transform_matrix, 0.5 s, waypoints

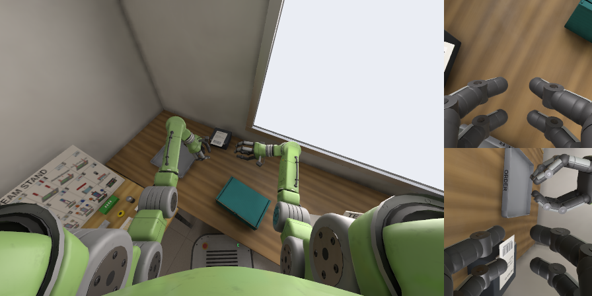R 549 -102 165, 26 88 -39, 9 38 92, 23, tips 19 -20 146, 18 20 147, -18 20 147, -18 -19 146. L 549 76 140, 0 -42 -91, -100 8 -4, 20, tips 19 18 147, 18 -18 146, -18 -18 147, -18 18 147. Base. Camera 110 -5 831, 57 -1 -82, -2 -100 0
right matrix: -0.960 0.091 0.265 0.549 0.279 0.379 0.882 -0.102 -0.020 0.921 -0.389 0.165; gripper: 0.023; thumb: 0.019 -0.020 0.146; index: 0.018 0.020 0.147; middle: -0.018 0.020 0.147; ring: -0.018 -0.019 0.146
left matrix: -0.093 -0.996 0.000 0.549 -0.902 0.085 -0.423 0.076 0.421 -0.039 -0.906 0.140; gripper: 0.020; thumb: 0.019 0.018 0.147; index: 0.018 -0.018 0.146; middle: -0.018 -0.018 0.147; ring: -0.018 0.018 0.147
base: 0.000 0.000 0.000

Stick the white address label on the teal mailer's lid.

right matrix: -0.960 0.088 0.267 0.548 0.280 0.381 0.881 -0.101 -0.024 0.921 -0.390 0.167; gripper: 0.024
left matrix: -0.094 -0.996 0.002 0.548 -0.902 0.084 -0.424 0.077 0.422 -0.041 -0.906 0.141; ring: -0.018 0.019 0.146
base: 0.026 -0.011 0.053
